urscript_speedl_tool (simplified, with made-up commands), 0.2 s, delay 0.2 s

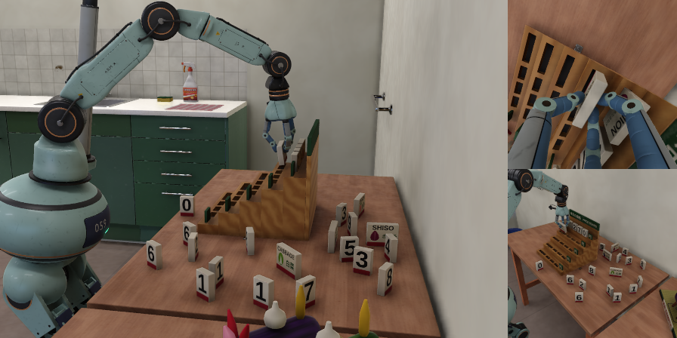R 91 319 1582, 10 99 7, 97 -8 -23, 17, tips 0 -21 147, 12 7 146, -11 8 146. Base. Camera 1333, 0 24 97, 100 0 0

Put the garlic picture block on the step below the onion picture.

speedl(in_tool([-0.010, -0.011, 0.019, 0.00, 0.00, 0.00]), a=5)
rq_move(251)
set_thumb([0.000, 0.000, 0.000])
set_index([0.000, 0.000, 0.000])
set_middle([0.000, 0.000, 0.000])
set_base([0.000, 0.000, 0.00])
